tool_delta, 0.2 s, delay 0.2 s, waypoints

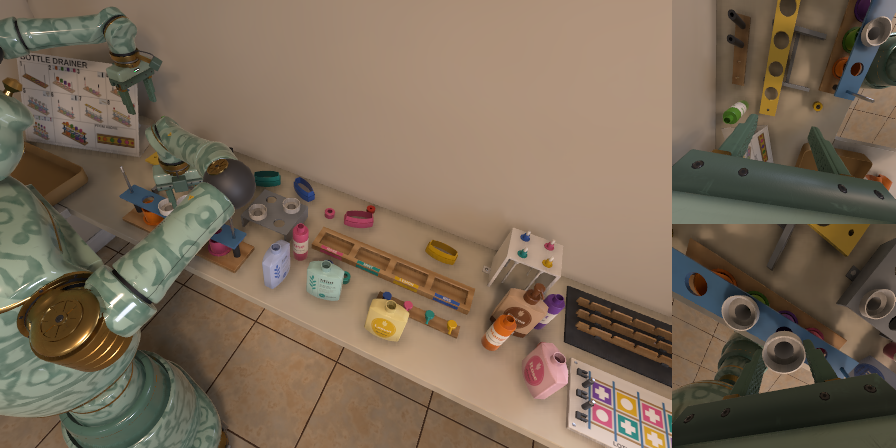R -344 741 721, 0 100 0, 94 0 34, 53. L -517 619 990, 0 100 0, -43 0 -90, 70. Base. Camera 902, 6 74 67, 100 -8 0

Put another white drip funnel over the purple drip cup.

R500500532500499500492 L500500500499500500500 B500500500
